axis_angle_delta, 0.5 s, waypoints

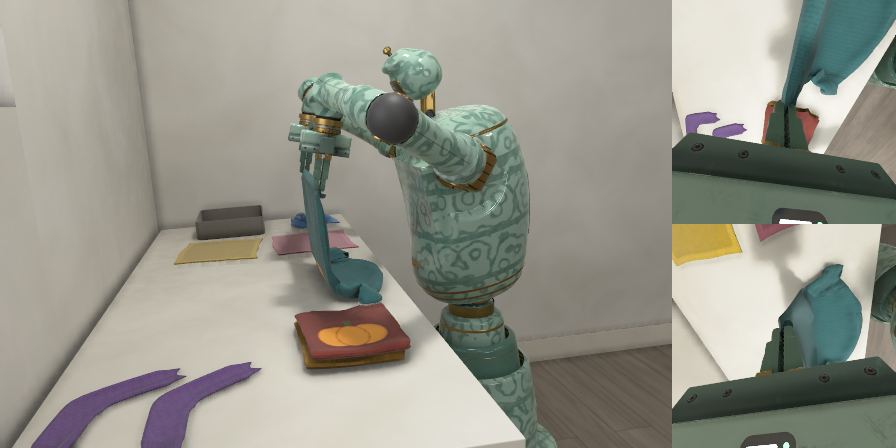R 426 -164 1089, 20 -1 -98, -98 1 -20, 3. L 423 159 1086, 21 1 -98, -98 -1 -21, 3. Base. Camera 566 1462 1282, -13 -97 -22, -99 15 -6

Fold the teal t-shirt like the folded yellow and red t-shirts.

right position: -1.9 0.5 0.0; rotation: 0.34 0.94 0.09 0.2; gripper: 0.1
left position: -2.0 0.3 0.0; rotation: 0.27 0.96 0.11 0.2; gripper: 0.1
base: 1.9 -0.4 0.1
